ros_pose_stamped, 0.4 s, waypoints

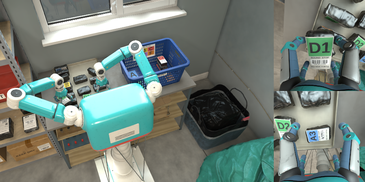R 364 4 123, 1 -1 -100, -77 -64 0, 125, tips 0 -69 123, 69 0 123, 0 69 123, -69 0 123. L 354 299 132, 0 0 -100, 92 -39 0, 96, tips 0 57 124, 52 0 124, 0 -53 124, -55 0 124. Base. Camera -848 212 1447, 62 -25 -75, -37 -93 0
right_pose: {position: {x: 0.3643, y: 0.0044, z: 0.1227}, orientation: {x: 0.906, y: -0.422, z: 0.005, w: 0.001}}
right_gripper: {position: 0.1254}
right_thumb: {thumb_x: 0.0000, thumb_y: -0.0694, thumb_z: 0.1232}
right_index: {index_x: 0.0690, index_y: 0.0000, index_z: 0.1230}
right_middle: {middle_x: 0.0000, middle_y: 0.0695, middle_z: 0.1230}
right_ring: {ring_x: -0.0695, ring_y: 0.0000, ring_z: 0.1230}
left_pose: {position: {x: 0.3542, y: 0.2988, z: 0.1322}, orientation: {x: 0.835, y: 0.551, z: 0.000, w: 0.001}}
left_gripper: {position: 0.0959}
left_thumb: {thumb_x: 0.0000, thumb_y: 0.0566, thumb_z: 0.1241}
left_index: {index_x: 0.0517, index_y: 0.0000, index_z: 0.1236}
left_middle: {middle_x: 0.0000, middle_y: -0.0526, middle_z: 0.1236}
left_ring: {ring_x: -0.0547, ring_y: 0.0000, ring_z: 0.1236}
base: {forward: 0.0000, left: 0.0000, turn_left: 0.000}

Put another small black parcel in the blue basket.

right_pose: {position: {x: 0.3624, y: 0.0082, z: 0.1171}, orientation: {x: 0.915, y: -0.403, z: 0.004, w: 0.001}}
right_gripper: {position: 0.1248}
right_thumb: {thumb_x: 0.0000, thumb_y: -0.0687, thumb_z: 0.1230}
right_index: {index_x: 0.0688, index_y: 0.0000, index_z: 0.1229}
right_middle: {middle_x: 0.0000, middle_y: 0.0688, middle_z: 0.1228}
right_ring: {ring_x: -0.0688, ring_y: 0.0000, ring_z: 0.1229}
left_pose: {position: {x: 0.3527, y: 0.3884, z: 0.0976}, orientation: {x: 0.916, y: 0.401, z: 0.002, w: -0.002}}
left_gripper: {position: 0.0811}
left_thumb: {thumb_x: 0.0000, thumb_y: 0.0461, thumb_z: 0.1250}
left_index: {index_x: 0.0327, index_y: 0.0020, index_z: 0.1226}
left_middle: {middle_x: -0.0020, middle_y: -0.0316, middle_z: 0.1226}
left_ring: {ring_x: -0.0327, ring_y: 0.0020, ring_z: 0.1226}
